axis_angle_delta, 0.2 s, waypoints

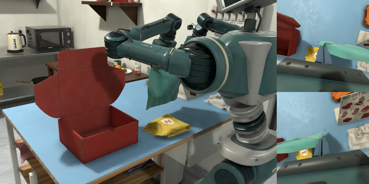R 426 -177 299, 37 0 -93, -1 -100 -1, 2. L 425 50 299, 38 1 -92, 1 -100 -1, 2. Base. Camera -428 869 570, 72 -60 -33, -63 -78 3

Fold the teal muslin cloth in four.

right position: -2.0 0.2 -0.8; rotation: 0.11 0.99 0.00 1.5; gripper: 0.0
left position: -2.0 0.2 -0.7; rotation: 0.11 0.99 0.00 1.5; gripper: 0.0
base: 0.0 0.0 0.0
